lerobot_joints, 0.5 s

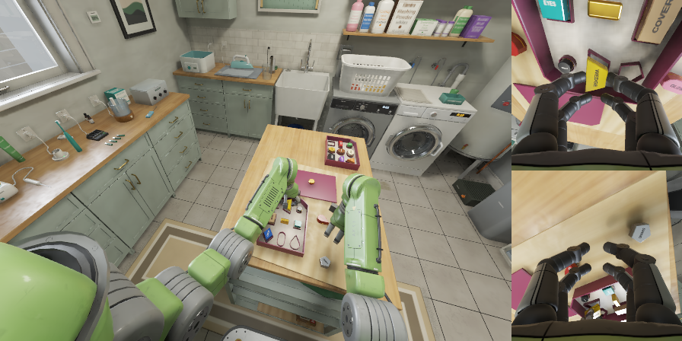R joints -3 -7 63 56 120 148 -30, 496 -177 87, -1 0 -100, -89 46 0, 18, tips 18 -17 146, 18 17 146, -18 17 146, -18 -17 146. L joints -17 22 29 56 147 110 77, 621 15 62, 26 -13 -96, -6 99 -15, 26, tips 18 20 147, 18 -22 147, -18 -15 145, -18 14 145. Torso joints 775. Base. Head 15 45. Camera 85 23 748, 69 18 -70, 26 -97 0
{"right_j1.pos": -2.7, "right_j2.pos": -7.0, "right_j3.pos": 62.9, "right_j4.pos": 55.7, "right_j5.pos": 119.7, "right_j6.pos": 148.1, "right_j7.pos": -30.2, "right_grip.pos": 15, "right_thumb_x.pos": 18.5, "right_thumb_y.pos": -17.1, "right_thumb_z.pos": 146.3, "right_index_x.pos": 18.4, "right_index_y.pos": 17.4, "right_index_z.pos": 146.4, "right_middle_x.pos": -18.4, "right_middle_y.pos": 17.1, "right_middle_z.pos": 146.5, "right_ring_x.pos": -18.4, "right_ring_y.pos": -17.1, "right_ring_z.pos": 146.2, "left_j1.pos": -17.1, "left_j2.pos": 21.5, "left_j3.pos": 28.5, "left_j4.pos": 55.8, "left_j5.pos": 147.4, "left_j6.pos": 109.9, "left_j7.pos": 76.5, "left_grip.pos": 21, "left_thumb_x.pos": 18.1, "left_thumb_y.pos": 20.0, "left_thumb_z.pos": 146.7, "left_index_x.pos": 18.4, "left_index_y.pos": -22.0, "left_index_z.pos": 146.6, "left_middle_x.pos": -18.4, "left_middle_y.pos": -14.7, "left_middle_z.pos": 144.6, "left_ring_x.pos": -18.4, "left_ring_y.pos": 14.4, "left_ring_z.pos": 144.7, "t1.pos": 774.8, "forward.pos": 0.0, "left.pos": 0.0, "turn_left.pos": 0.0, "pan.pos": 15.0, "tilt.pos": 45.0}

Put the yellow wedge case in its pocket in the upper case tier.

{"right_j1.pos": -2.7, "right_j2.pos": -7.0, "right_j3.pos": 62.9, "right_j4.pos": 55.7, "right_j5.pos": 119.7, "right_j6.pos": 148.1, "right_j7.pos": -30.2, "right_grip.pos": 15, "right_thumb_x.pos": 18.5, "right_thumb_y.pos": -17.1, "right_thumb_z.pos": 146.3, "right_index_x.pos": 18.4, "right_index_y.pos": 17.3, "right_index_z.pos": 146.7, "right_middle_x.pos": -18.4, "right_middle_y.pos": 17.5, "right_middle_z.pos": 146.6, "right_ring_x.pos": -18.4, "right_ring_y.pos": -17.1, "right_ring_z.pos": 145.9, "left_j1.pos": -17.1, "left_j2.pos": 21.6, "left_j3.pos": 27.0, "left_j4.pos": 55.4, "left_j5.pos": 148.7, "left_j6.pos": 107.2, "left_j7.pos": 77.7, "left_grip.pos": 9, "left_thumb_x.pos": 18.1, "left_thumb_y.pos": 14.4, "left_thumb_z.pos": 145.1, "left_index_x.pos": 18.4, "left_index_y.pos": -13.2, "left_index_z.pos": 143.9, "left_middle_x.pos": -18.4, "left_middle_y.pos": -14.7, "left_middle_z.pos": 144.4, "left_ring_x.pos": -18.4, "left_ring_y.pos": 14.6, "left_ring_z.pos": 144.3, "t1.pos": 774.8, "forward.pos": -0.2, "left.pos": 0.0, "turn_left.pos": 0.0, "pan.pos": 15.0, "tilt.pos": 45.0}
